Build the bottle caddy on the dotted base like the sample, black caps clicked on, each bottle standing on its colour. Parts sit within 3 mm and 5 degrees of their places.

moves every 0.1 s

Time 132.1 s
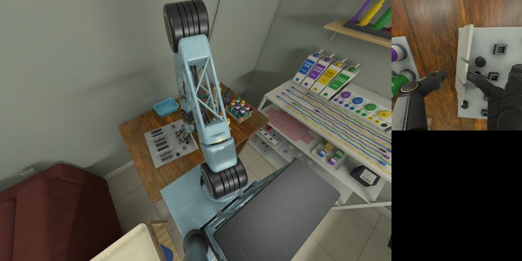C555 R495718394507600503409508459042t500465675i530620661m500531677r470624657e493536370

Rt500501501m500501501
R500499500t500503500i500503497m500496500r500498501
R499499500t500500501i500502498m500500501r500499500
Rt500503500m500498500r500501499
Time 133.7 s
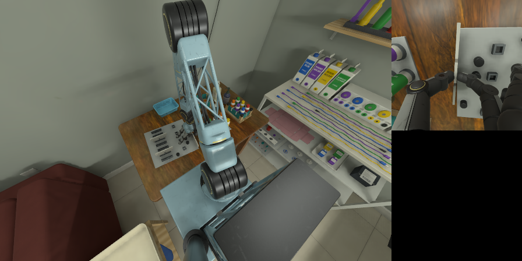C555 R494718393507600503409508459001t500484672i530617663m500508673r470617663e493535370

R499500500t500494504m500513506
Rt500506499i500504497m500491497r500504497
R499500500t500522490i500495504m500466481r500497503
Rt500532483i500492506m500453469r500492506
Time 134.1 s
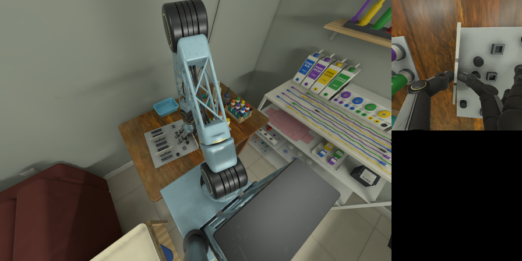C555 R493718393507600503409508459000t500484674i530621660m500508674r470622660e493535370

Rt500503499i500501499m500497499r500502498
Rt500515494i500499501m500480490r500500499
R499500499t500527486i500496504m500463476r500494504
Rt500531482i500492506m500458469
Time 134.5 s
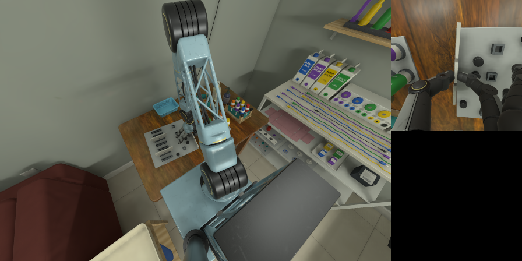C555 R493718393507600503409508460000t500486674i530618663m500508675r470618662e492535370

Rt500531482i500492506m500457469r500492506
Ri500492505r500492505
Ri500492505r500492505
Ri500492505m500456469r500492505
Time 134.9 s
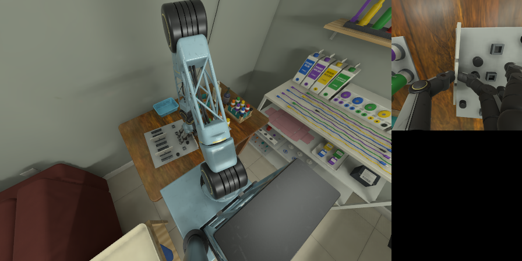C555 R493718393507600503409508460000t500486673i530607670m500508674r470607669e492535370

Ri500492505r500492505
Ri500493504r500491504
R500498500
R500490500r500495502
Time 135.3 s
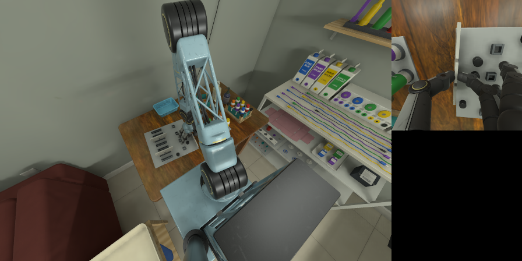C555 R493718393507600503409508459000t500486673i530599675m500508675r470597675e492535369

R500480502500501500500
R502471510500505500500
R505469521500511500500
R507472532499516501500
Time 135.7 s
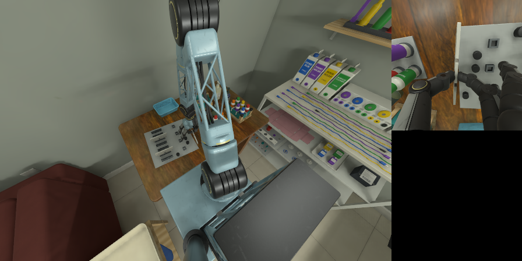C555 R494708397508600503406508466000t500486673i530599675m500508675r470595676e500528364

R508478539499519502500
R509483542499520502500i500498500
R509486542500520501500
R509488542500520501500i500498501
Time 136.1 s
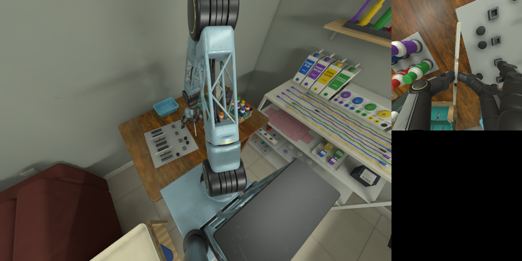C555 R497700413506600500400506492000t500486673i530596675m500508675r470595676e511527366

R509489542501521502500
R509491542501521502500
R509492541501520501500
R508492541500520501500
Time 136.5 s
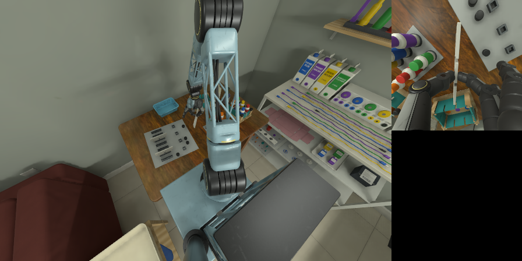C555 R500696430504600499402504521000t500486673i530596676m500508675r470595676e515530370

R509493542501520502500
R510494542501520502500
R509494541501520501500
R508495541501520501500
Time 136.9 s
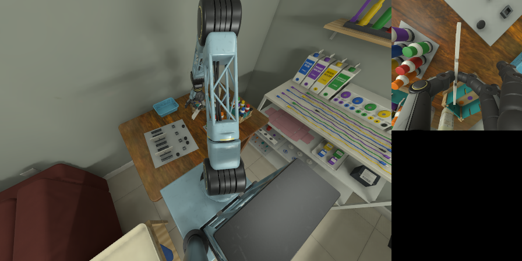C555 R504694446501600499412502548000t500486673i530596676m500508675r470595676e517535375

R509496542502520501500
R510497541502520501500
R509497542502520501500
R508498541502520501500
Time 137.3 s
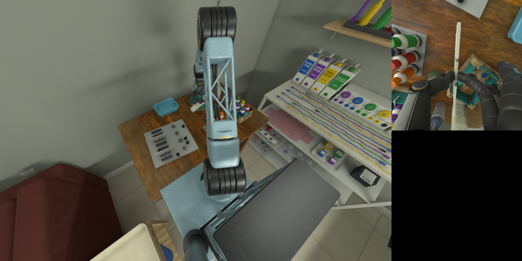C555 R508692463500600500429500570000t500486673i530596676m500508675r470595676e516541381

R509499541502521501500
R509500541502521501500
R509501541502520501500
R508502538502518500500
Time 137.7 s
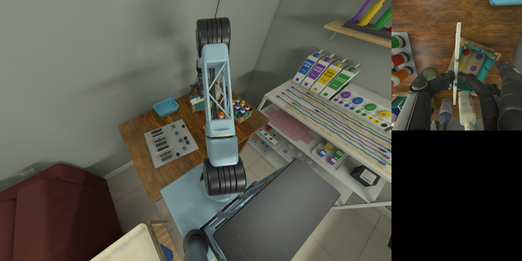C555 R511692480498600502452497588000t500486673i530596676m500508675r470595676e515550388

R508504535502517500500
R505506529502514500500
R505507523502511500500
R503508516502507500500
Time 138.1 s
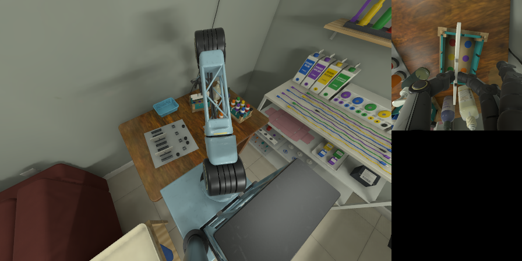C555 R514694492499600504471496596000t500486673i530596676m500508675r470595676e514559394

R501508509501505500500
R500506503
hold
R501499500
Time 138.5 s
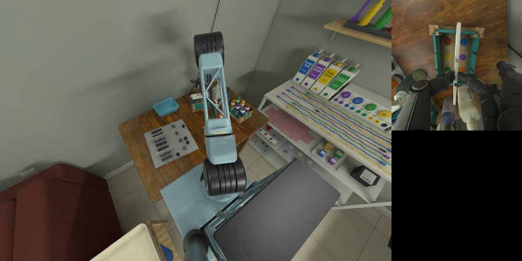C555 R514697494499600504475496597000t500486673i530596676m500508675r470595676e513562396

hold
hold
hold
hold
R499504500500500501500
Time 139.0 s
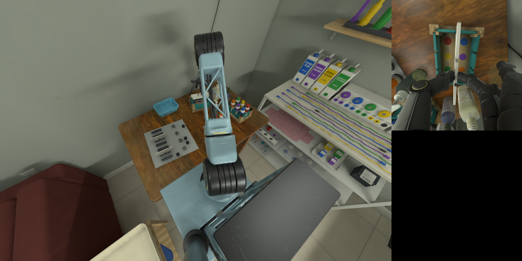C555 R514697495499600505475495597000t500486673i530596676m500508675r470595676e514562396

R498509500
R499513500
R499513500
R500513500
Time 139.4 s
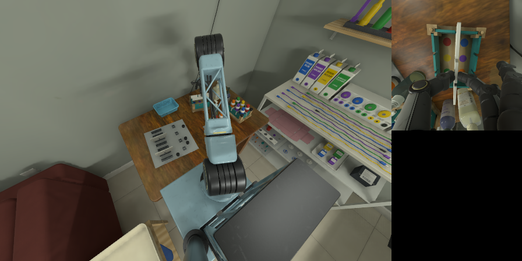C555 R514701495498600504475495597000t500486673i530596676m500508675r470595676e514565397

R500513500
R500512500
R500510499
hold
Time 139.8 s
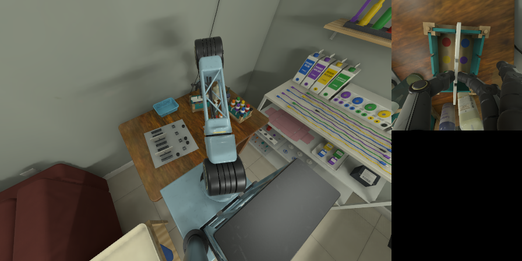C555 R514706495498600504475495597000t500486673i530596676m500508675r470595676e514568399

R500502500
hold
hold
hold
R500501499
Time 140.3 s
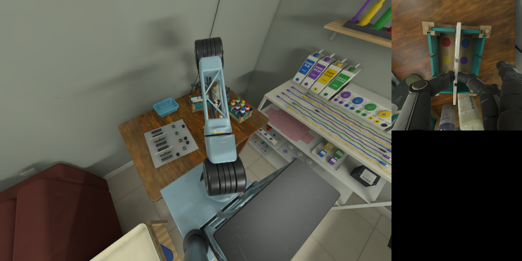C555 R514706495498600505475495597000t500486673i530596676m500508675r470595676e514568399

R500503500
R500505500
R500506500
R500506500
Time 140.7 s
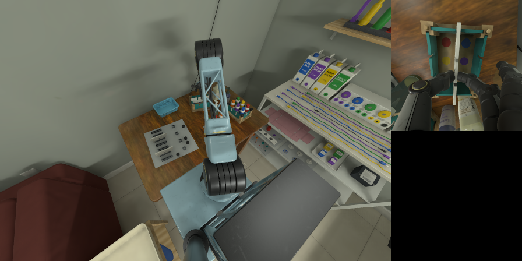C555 R514709495498600505475495597000t500486673i530596676m500508675r470595676e514569399

R499506500
R499506500
R500506499
R500505500
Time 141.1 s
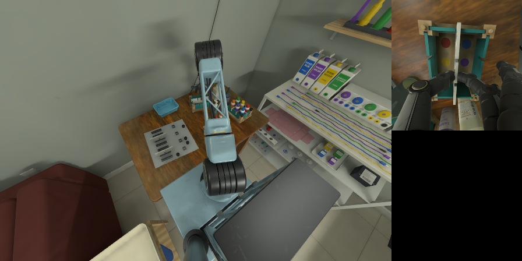C555 R514711495498600504475495597000t500486673i530596676m500508675r470595676e514571400

R500506500
R500506500
R500506500
R500505500
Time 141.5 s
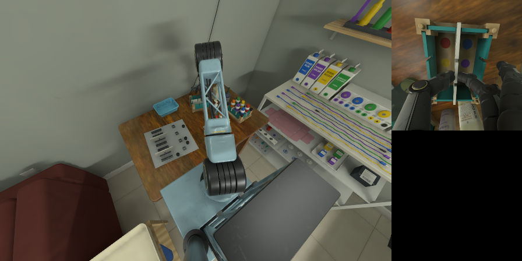C555 R514714495498600504475495597000t500486673i530596676m500508675r470595676e514572401

R500506500
R500504500500499500500
R500502500
hold
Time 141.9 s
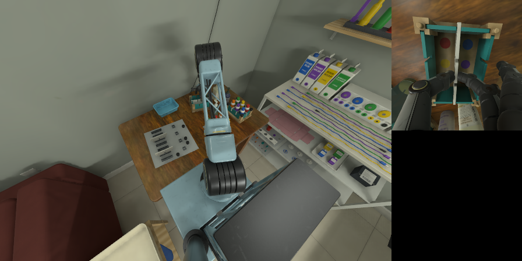C555 R514715495498600504474495597000t500486673i530595676m500508675r470595676e514573402

hold
Rt500523488i500499500m500465479
Rt500508496i500499500m500487494
Rt500499500i500501500m500499500
Ri500501500m500501500
hold
Rt500500499
Rt500498500m500501500
Rt500497500m500501499
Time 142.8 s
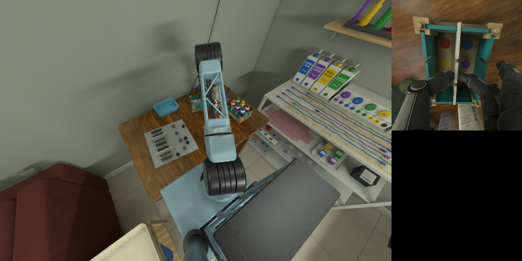C555 R514715495498600504474495597005t500483674i530596676m500511675r470595676e514573402

Rm500501499
Rt500499500
R500498500t500499501i500512493m500505502r500512494
R500491500t500498502i500520488m500506503r500517491
R499483499t500497502i500526482m500505503r500527482
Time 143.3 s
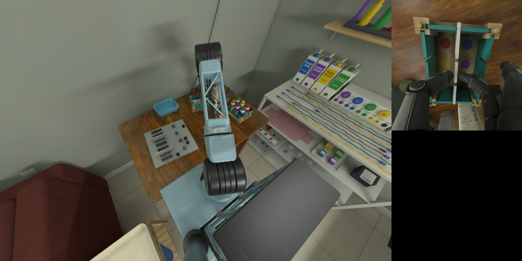C555 R514714495498600504474495597011t500481675i530606671m500515676r470605671e514573401

R495479493t500499501m500500501
R489480485t500509497i500505496m500485495r500507495
R478484473500499500500t500501500i500504497m500499500r500504497e485471483
R469486463501498500500m500504502r500503498e480467479
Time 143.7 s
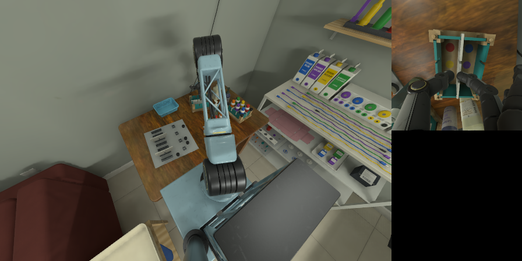C555 R509706489498600505474495596002t500483674i530622659m500509675r470622659e511564396

R463489455501497500500e478466476
R462492453500497500500m500504501e479469476
R462494453500497500500e479472476
R462496453500497500500e479475477
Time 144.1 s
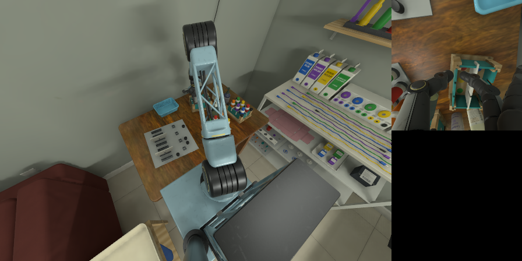C555 R494703471498600507470493595013t500481675i530625657m500517678r470624657e503551387

R462496453500497500500e479477476
R462497453500497500500e479480477
R462499453500497500500e479482477
R462499452500497501500e478483477
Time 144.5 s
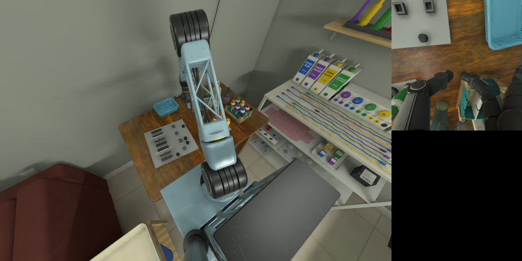C555 R479702452497600508466492594013t500481675i530625657m500517678r470624657e494542377

R462499452500497501500e478485476
R462500453500497500500e477487476
R462501453500497500500
R462502453500497500500
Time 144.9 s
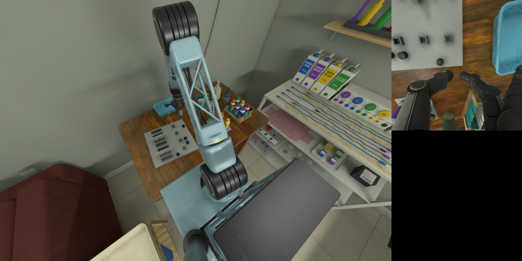C555 R464702433496600508463491592013t500481675i530625657m500517678r470624658e485536367

R462503453500497500500
R462504453500497500500
R462504453500497500500
R463505453500497500500
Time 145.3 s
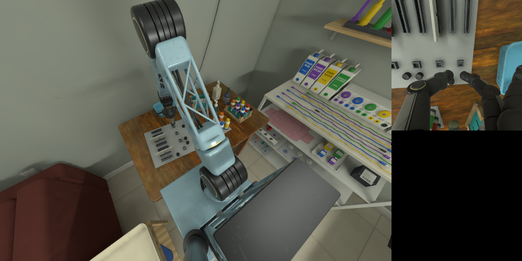C555 R449703414496600509459490591013t500481675i530625657m500517678r470624658e475533357

R464507456501497501500
R468509461
R474510468500498500500
R480511475
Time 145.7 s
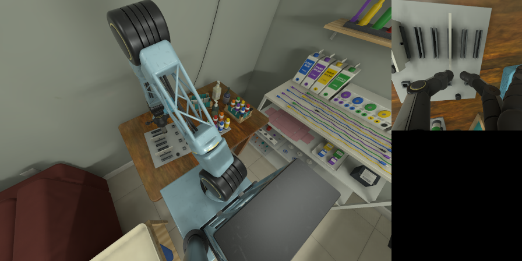C555 R436706398495599510456489589013t500481675i530625657m500517678r470624658e465533349

R487511484500499500500
R493509492
R498505497
hold
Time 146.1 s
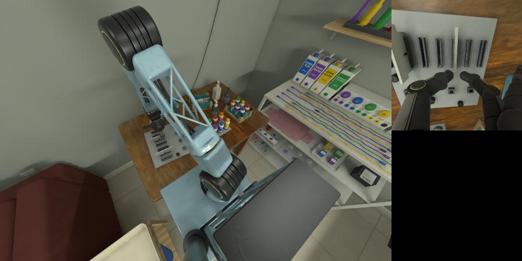C555 R432710393495599510455489589013t500481675i530625657m500517678r470624658e460535347

hold
hold
R500506499
R500511498
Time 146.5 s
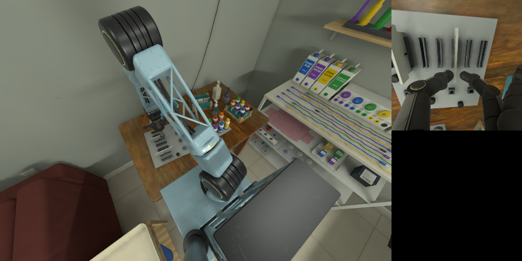C555 R432711393495599510455489589013t500481675i530625657m500517678r470624658e460536348

R500515499
R499514500
R500512500
R500509500
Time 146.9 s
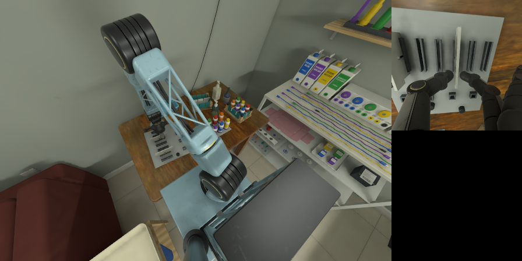C555 R432717393495599510455489589013t500481675i530625657m500517678r470624658e458540351

hold
hold
hold
Rt500502500m500497500
Rt500504500m500495500
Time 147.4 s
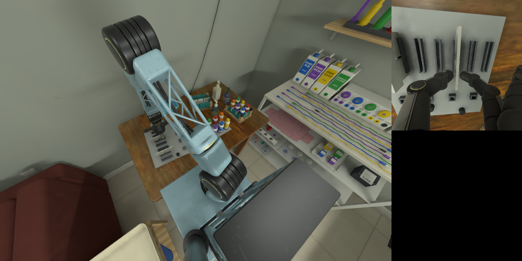C555 R432718393495599510455489589013t500481675i530625657m500517678r470624658e458541352

hold
Rt500504500m500495500
Rt500504500m500495500
Rm500495500
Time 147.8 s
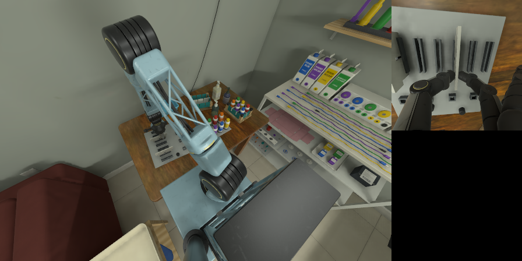C555 R432717393495599510455489589003t500485676i530625657m500511679r470624658e458541352

Rt500505498i500499501m500489495r500499500
Rt500519490i500496503m500469482r500497503
Rt500531481i500493506m500454466r500494505
Rt500533479i500493506m500451462r500493506
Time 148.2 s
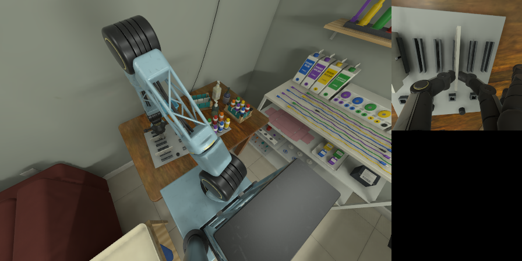C555 R432718393495599510455489589000t500487674i530620661m500509677r470619662e458541352

Rt500533480i500492506r500492506
Ri500492506m500451463r500492506
Ri500492506r500493505
Ri500492505r500494504
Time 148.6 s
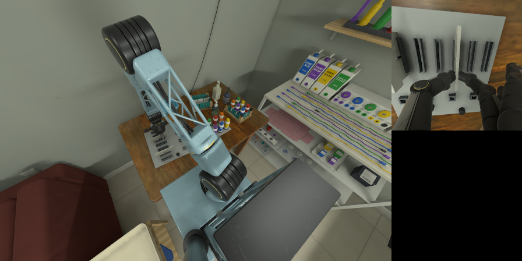C555 R432718393495599510455489589000t500488674i530611668m500509677r470609669e458541352

hold
R500498499
R500490499i500495503r500497502
R501481501i500494503
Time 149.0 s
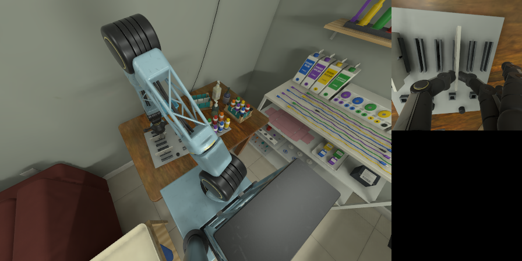C555 R432715393495599510455489589000t500488674i530603673m500509677r470606672e458540351

R506473509500497500500
R513471518500493500500
R521473531500489500500i500497501r500501499
R527477540499486500500
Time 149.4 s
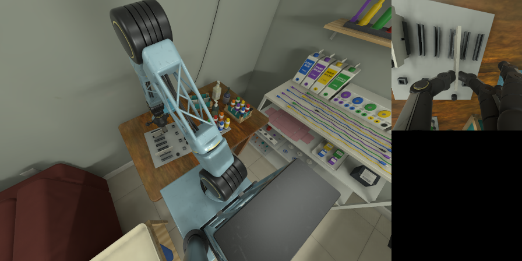C555 R438704401494599510446489583000t500488674i530598675m500509677r470604672e467532350

R531482546499484500500i500496501r500500499
R532485547499483500500r500497501
R532487547500483500500r500495502
R532488547500483500500r500494503
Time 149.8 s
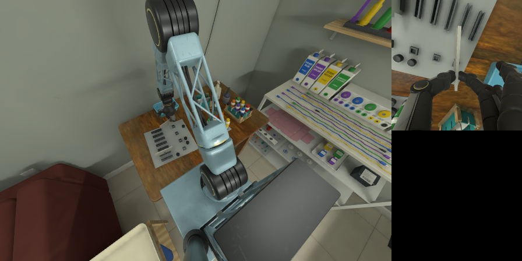C555 R450698420493599508428489568000t500488674i530594676m500509677r470601673e485531361

R533490548500482501500r500494503
R533491549500482501500r500494503
R533492549500483500500
R532494549500483500500
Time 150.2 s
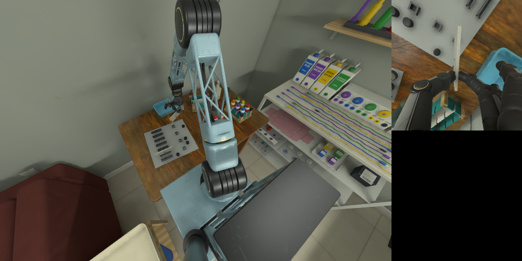C555 R463695440491599505413490548000t500488674i530594676m500509677r470595676e501534372

R532494549500482500500
R534495550500482501500e533517523
R534495550501483501500e530519522
R533497549501483500500e530522523
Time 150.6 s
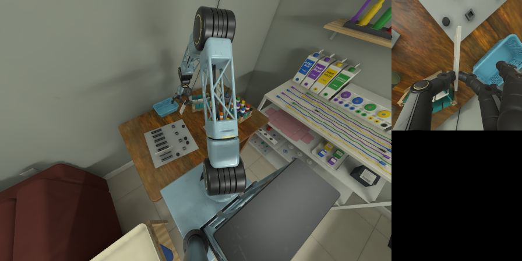C555 R477693460489599503404489525000t500488674i530594676m500509677r470594677e515541381

R533498549501482500500e530526523
R533499549500482500500e528529523
R533500549500482500500
R532501549501483500500
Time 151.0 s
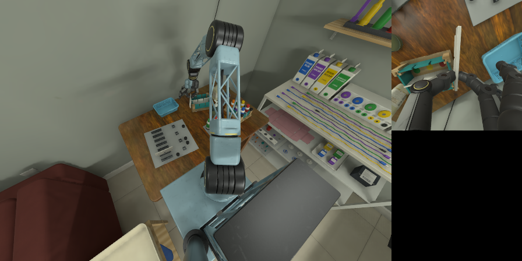C555 R490692480489599500401489500000t500488674i530594676m500509677r470594677e527553391

R530503546501484500500
R528504542501485500500
R522506534501488500500
R518508527501491500500
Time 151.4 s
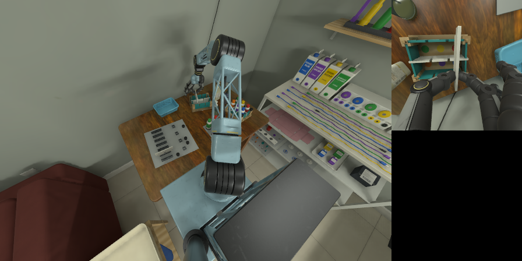C555 R500694495489599498402489481000t500488674i530594676m500509677r470594677e534567399

R511509517500494500500
R506509510500496500500
R502506504
hold
